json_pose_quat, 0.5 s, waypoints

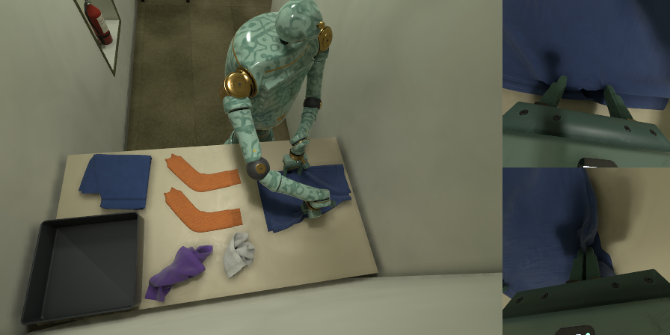R 559 -201 27, -1 -1 -100, 88 -48 -1, 3. L 378 -107 25, 28 -20 -94, -51 -86 3, 69. Base. Camera 544 -691 1186, -25 35 -90, 66 74 10
{"right": {"position": [0.559, -0.201, 0.027], "rotation": [0.000, -0.859, -0.512, 0.006], "gripper": 0.003}, "left": {"position": [0.378, -0.107, 0.025], "rotation": [0.059, 0.950, -0.258, 0.166], "gripper": 0.069}, "base": [0.000, 0.000, 0.000]}

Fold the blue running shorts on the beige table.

{"right": {"position": [0.532, -0.186, 0.027], "rotation": [0.000, -0.859, -0.511, 0.006], "gripper": 0.000}, "left": {"position": [0.353, -0.092, 0.023], "rotation": [0.055, 0.950, -0.261, 0.162]}, "base": [0.000, 0.000, 0.001]}
